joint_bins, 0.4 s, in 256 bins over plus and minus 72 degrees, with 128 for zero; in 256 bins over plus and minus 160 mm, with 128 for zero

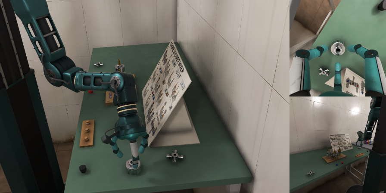R joints 11 11 90 -28 -72 -133, 474 -129 914, 0 0 -100, -56 83 0, 63, tips 0 -40 153, 35 20 153, -34 20 153. Torso joints 827. Base. Camera 777 -772 1544, -31 81 -50, 94 33 -5

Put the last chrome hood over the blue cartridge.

128 128 126 128 130 129 108 128 128 128 128 128 128 128 128 128 128 128 128 128
